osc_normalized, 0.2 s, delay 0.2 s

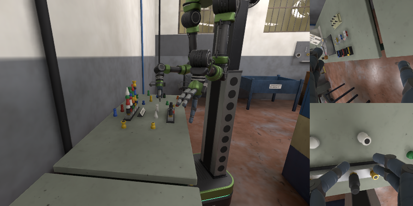R 356 -120 128, -7 -16 -98, -26 -95 17, 40, tips 0 -29 145, 12 28 146, -12 28 146. L 405 523 242, 52 49 -70, -51 -47 -72, 126, tips 0 75 145, 12 -74 147, -12 -74 147. Base. Camera 658 1074 462, -20 -93 -29, -98 21 0

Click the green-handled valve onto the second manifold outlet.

[-0.031, -0.316, -0.021, -0.012, -0.005, -0.134, 0.36, 0.000, 0.000, 0.000, 0.000, 0.000, 0.000, 0.000, 0.000, 0.000, 0.000, 0.000, 0.000, 0.000, 0.000, 0.000, -1.00, 0.000, 0.000, 0.000, 0.000, 0.000, 0.000, 0.000, 0.000, 0.000, 0.000, 0.000, 0.000]
